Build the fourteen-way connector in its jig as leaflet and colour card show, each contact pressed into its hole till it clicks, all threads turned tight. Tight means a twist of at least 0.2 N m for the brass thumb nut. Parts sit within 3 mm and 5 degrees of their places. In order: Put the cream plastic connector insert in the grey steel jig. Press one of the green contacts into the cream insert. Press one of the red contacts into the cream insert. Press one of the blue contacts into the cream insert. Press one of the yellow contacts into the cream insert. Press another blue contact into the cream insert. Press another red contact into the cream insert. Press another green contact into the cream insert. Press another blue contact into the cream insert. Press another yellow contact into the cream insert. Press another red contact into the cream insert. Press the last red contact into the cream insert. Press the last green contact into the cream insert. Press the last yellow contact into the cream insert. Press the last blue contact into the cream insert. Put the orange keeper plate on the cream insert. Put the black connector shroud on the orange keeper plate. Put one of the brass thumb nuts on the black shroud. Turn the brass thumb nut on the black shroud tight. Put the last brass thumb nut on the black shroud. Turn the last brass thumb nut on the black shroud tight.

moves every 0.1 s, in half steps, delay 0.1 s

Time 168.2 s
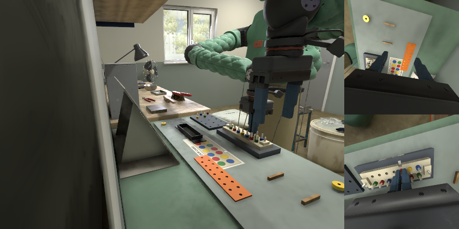C518 R574573405500600500535500406005e534496524 L553537340500600500406500465072e675470377

R500508503
R500512503
R500514503
hold
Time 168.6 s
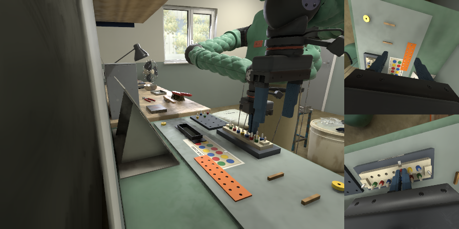C518 R574573405500600500535500406005e534496524 L553536340500600500406500465072e675470377

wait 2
R502502504
R502496504499500502510
R502494504500500500508
R502494504500500500500
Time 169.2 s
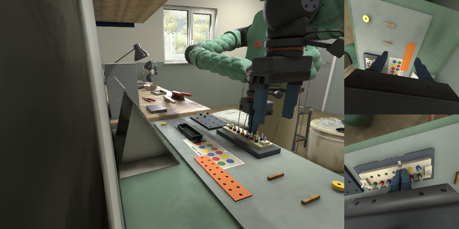C518 R574573405500600500535500406008e534496524 L553537340500600500406500465072e675470377

hold
R500492503
R500474503
R499458509500500500505
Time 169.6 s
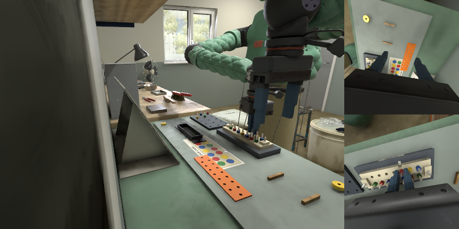C518 R574572405500600500535500406013e534495524 L553536340500600500406500465072e676470377

R489458539
R481468575
R473480599
R472492608
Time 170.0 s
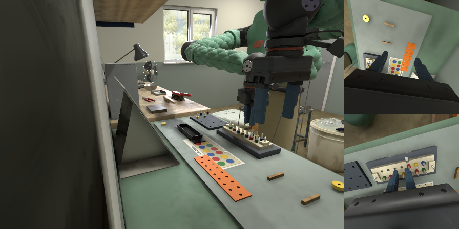C518 R571565415500600500535500406018e523491536 L553537340500600500406500465072e675470377

R470498609
R472500608
R470500609
R472498608
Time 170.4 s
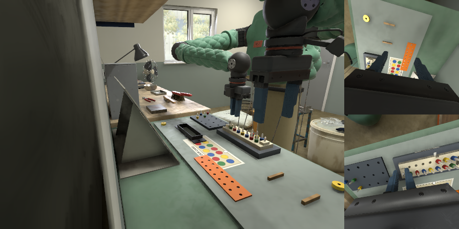C518 R564564439500600500535500406018e511490556 L553536340500600500406500465072e676470377

R472498611
R471500612
R470500609
R469500611
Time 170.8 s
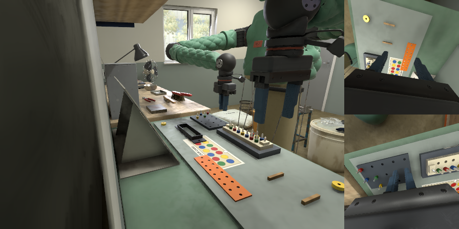C518 R558564462500600500535500406018e503489578 L553536340500600500406500465072e676470377

R470498609
R473498606
R477506594
R482516573
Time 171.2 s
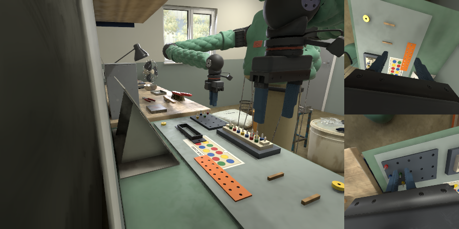C518 R551565485500600500535500406018e499488600 L553536340500600500406500465072e676470377

R488532548
R495544524
R499546509
R500538503
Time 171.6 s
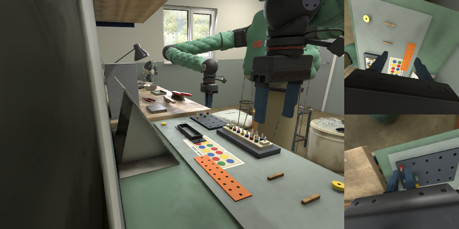C518 R549573494500600500535500406018e499492606 L553536340500600500406500465072e675470377

R502522501
hold
hold
hold
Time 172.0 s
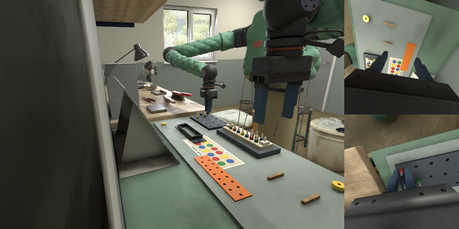C518 R549577493500600500535500406018e499494606 L553537340500600500406500465072e675470377

R500498503499500502482
R500498503
hold
hold
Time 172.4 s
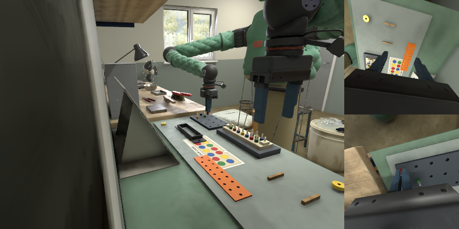C518 R549577494499600500535500406005e499494606 L553537340500600500406500465072e675470377

R502494504
R502480504e499490492
R502462501e497480490
R502438497e495470489
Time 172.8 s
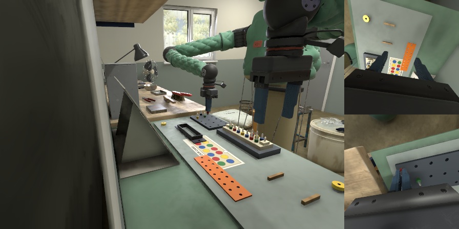C518 R549574494499600500535500406005e499491606 L553537340500600500406500465072e676470377

R505426489
R513438455
R523464420501500498500
R527484404
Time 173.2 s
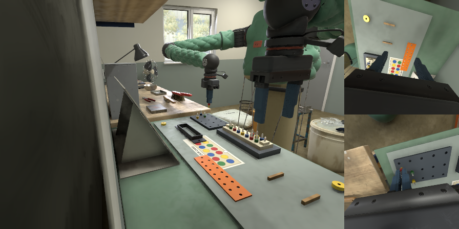C518 R551561486500600500535500406005e499486596 L553536340500600500406500465072e676470377

R527492401
R530494401
R530494401
R529494402
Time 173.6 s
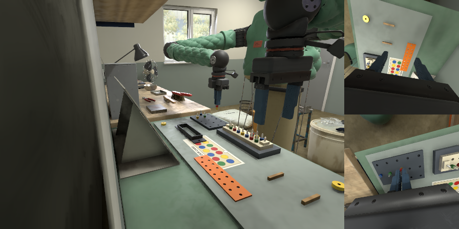C518 R556560466500600501535501406005e502487579 L553537340500600500406500465072e675470377

R529494402
R529494402
R528494399
R528496399
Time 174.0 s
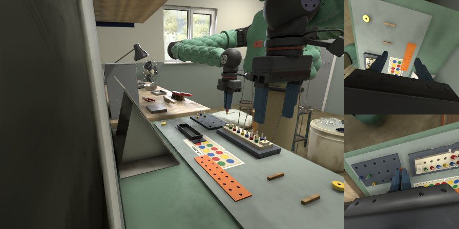C518 R563560441500600501535501406005e513488553 L553537340500600500406500465072e676470377

R530496401
R529494402
R525498414
R520512435
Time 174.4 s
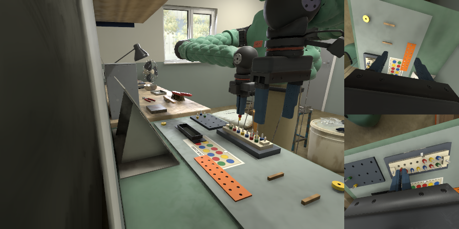C518 R569560421500600501535501406005e521488538 L553537340500600500406500465072e676470377

R511528461
R503536482
R500534497
R499518504
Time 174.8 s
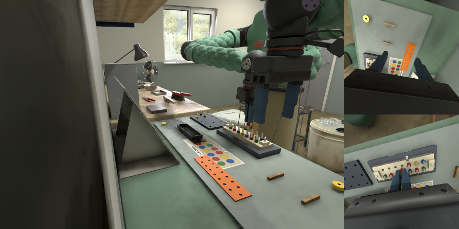C518 R571566410500600501535501406005e529492529 L553537340500600500406500465072e675470377

hold
hold
R503498502
hold
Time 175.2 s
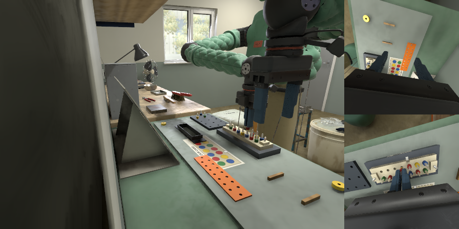C518 R571568410500600500535500406005e529493529 L553536340500600500406500465072e676470377

R503500502
R500502503
R500506503
R500506503
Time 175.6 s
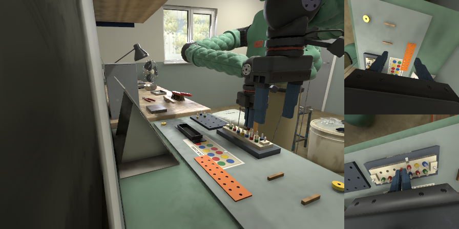C518 R571569410500600500535500406005e529493529 L553537340500600500406500465072e675470377

R502506504
R502506504
R500506503
R502506501
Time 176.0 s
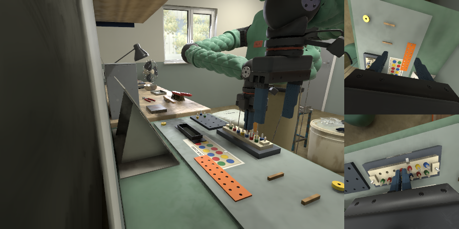C518 R572571410500600500535500406005e530494529 L553537340500600500406500465072e675470377

R503506502
R502506504
R500508503
R500512503
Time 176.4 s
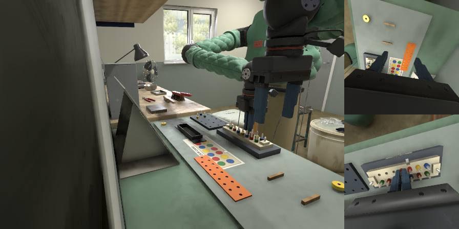C518 R572572410500600500535500406005e530495528 L553536340500600500406500465072e675470377

R500516503
hold
hold
hold
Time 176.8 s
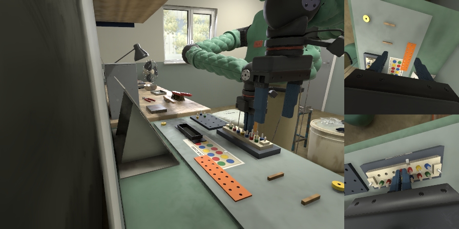C518 R571573410500600500535500406005e530495528 L553537340500600500406500465072e675470377

R500502503
R500496503500500500510
R500496503500500500508
hold
hold
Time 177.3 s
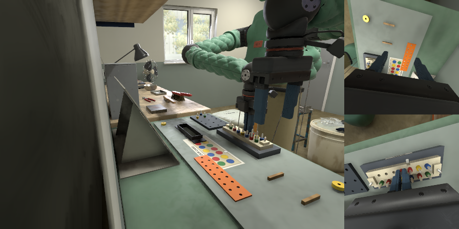C518 R571573410500600501535500406014e530495528 L553537340500600500406500465072e675470377

R502492504
R502476504
R499458509500500500505
R487458535
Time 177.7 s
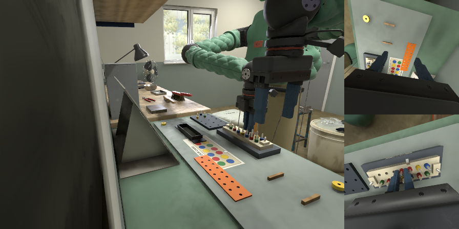C518 R572571410500600500535500406013e530494528 L553537340500600500406500465072e676470377

R475466566
R464478588
R460490597
R459498601500500500500
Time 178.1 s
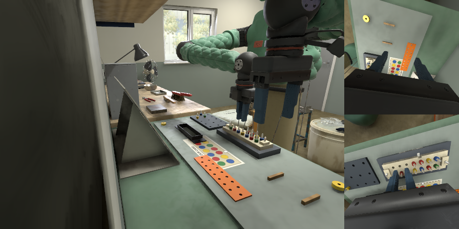C518 R567564422500600500535500406018e521490539 L553536340500600500406500465072e675470377

R460500600
R457500600
R458498603
R458498603
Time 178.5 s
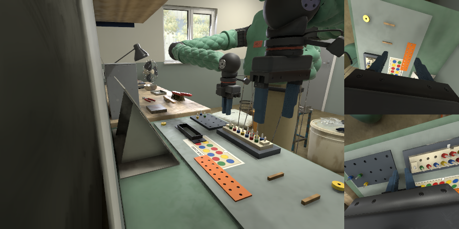C518 R556565446499600500535500406018e507489565 L553537340500600500406500465072e676470377

R458498603
R460498600
R459500598
R467506580
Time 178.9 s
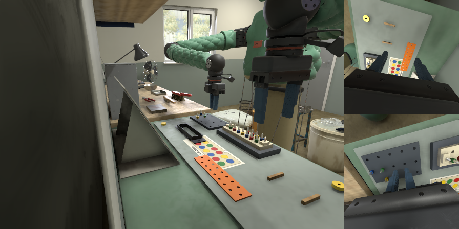C518 R547565468500600500535500406018e501487587 L553536340500600500406500465072e676470377

R473518565
R485532541
R494542518
R498544506
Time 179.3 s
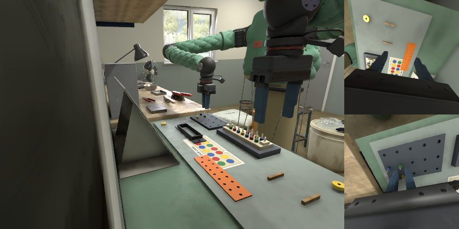C518 R542569479500600500535500406018e499489596 L553536340500600500406500465072e676470377

R500538503
R502520504
R502504504
hold
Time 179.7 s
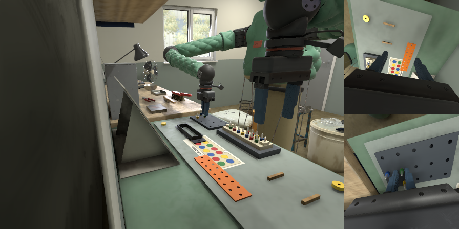C518 R542577480500600500535500406018e500493596 L553537340500600500406500465072e676470377

hold
hold
hold
R500498500
hold
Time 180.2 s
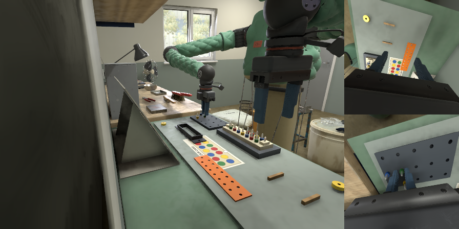C518 R542577480500600500535500406018e500493596 L553537340500600500406500465072e675470377

hold
R500498503
hold
hold
R500496503500500500482
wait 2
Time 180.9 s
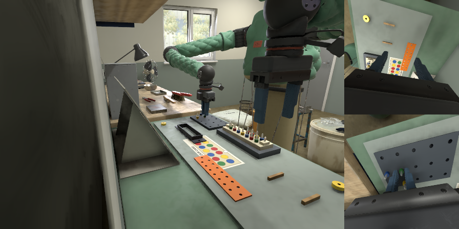C518 R542577479500600500535500406015e500493596 L553537340500600500406500465072e676470377

hold
hold
hold
R500490503
R500474503
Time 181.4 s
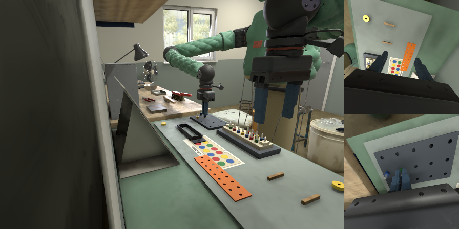C518 R542577479500600500535500406005e500493596 L553537340500600500406500465072e676470377

R502452501
R503434500e497466488
R512432479
R527448445
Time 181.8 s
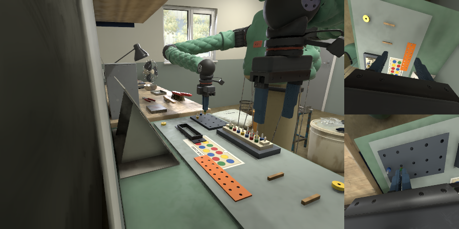C518 R542566479500600500535500406005e499486594 L553536340500600500406500465072e676470377

R537470421
R540484410
R541492406
R540494410
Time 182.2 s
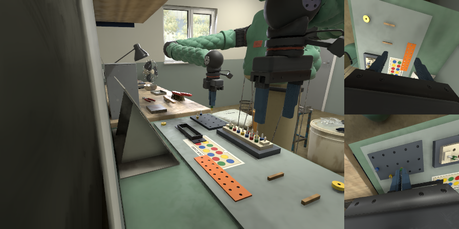C518 R550560460500600501535501406005e504486573 L553537340500600500406500465072e675470377

R542494412
R542494412
R543494410
R541494409
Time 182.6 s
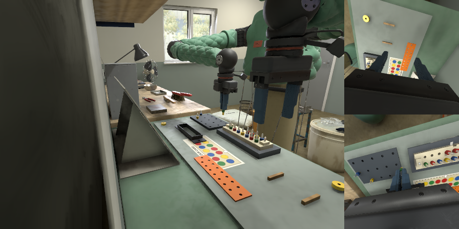C518 R559560440500600501535501406005e512487553 L553536340500600500406500465072e676470377

R540494410
R538496414
R531506433
R520522458
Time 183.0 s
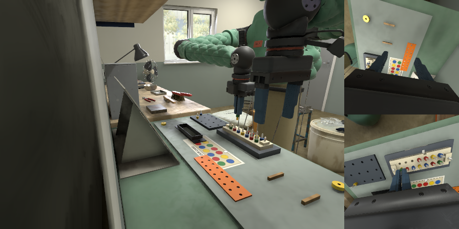C518 R567560420500600501535501406005e523488536 L553537340500600500406500465072e675470377

R510534480
R505536494
R502526501
hold
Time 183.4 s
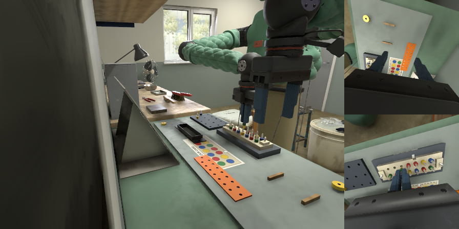C518 R569568415500600500535501406005e526492533 L553536340500600500406500465072e675470377

R500498503
hold
hold
hold
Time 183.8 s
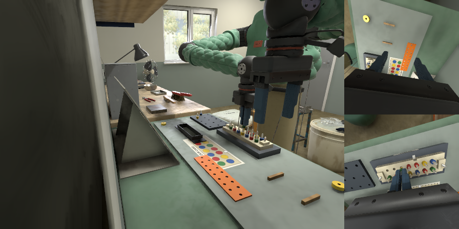C518 R569568415500600500535500406005e526492533 L553537340500600500406500465072e676470377

hold
R499496504
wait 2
R502496504
hold
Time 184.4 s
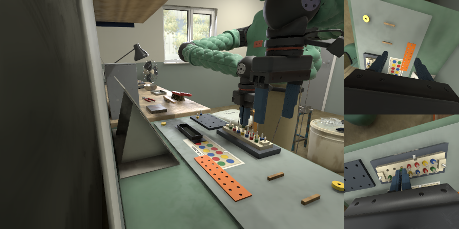C518 R569568415500600500535500406005e525492533 L553537340500600500406500465072e675470377

hold
R500500503
R500506503
R500508503
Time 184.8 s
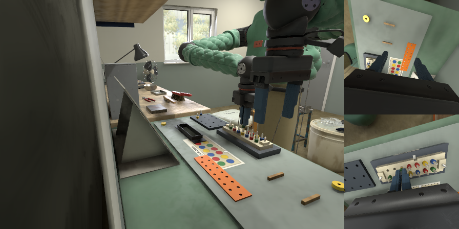C518 R569569416500600500535500406005e526492533 L553537340500600500406500465072e675470377

R500506503
R502506504
R502508504
R500508503
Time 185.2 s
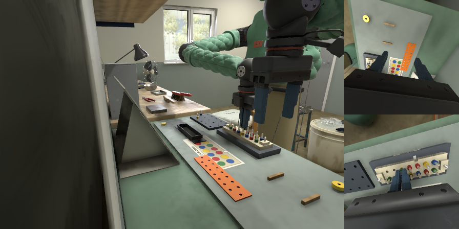C518 R569571416500600500535500406005e526493533 L553537340500600500406500465072e675470377

R500508503
R502508504
R502508504
R502512504
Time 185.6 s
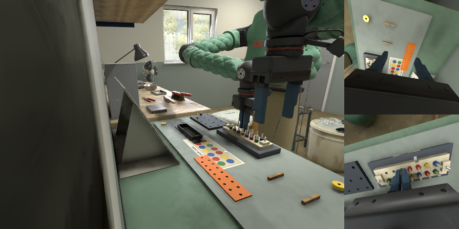C518 R569573416500600500535500406005e526494533 L553536340500600500406500465072e675470377

R502516504
hold
hold
hold
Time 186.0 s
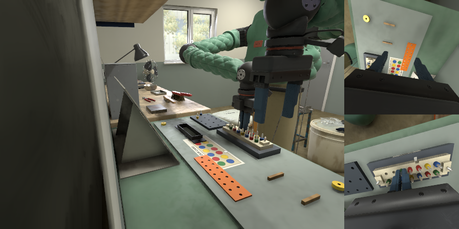C518 R569573416500600500535500406005e526495533 L553537340500600500406500465072e675470377

R500502503
R500496503500500500510
R500494503500500500508
hold
hold
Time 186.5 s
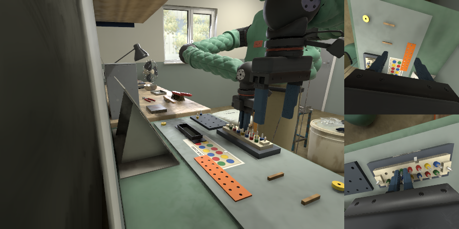C518 R569573415500600500535500406013e526495533 L553537340500600500406500465072e675470377

R501492506
R501478506
R499462509500500500505
R485458528
